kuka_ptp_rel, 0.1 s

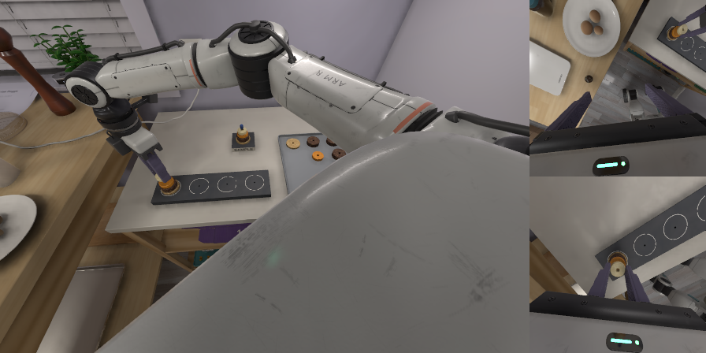R joints 94 6 -104 56 101 -81 126, 572 -45 93, 0 0 -100, -98 -22 0, 34. L joints 132 47 -110 99 119 -98 49, 428 241 317, 0 0 -100, 0 -100 0, 128. Torso joints 336. Base. Head -42 53. Camera 125 -50 517, 45 -40 -80, -67 -74 0

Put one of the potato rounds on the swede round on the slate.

R: PTP_REL {A1 -0.54, A2 -0.11, A3 -0.11, A4 -0.24, A5 -0.30, A6 0.40, A7 -0.07}
R: GRIP(32.2)
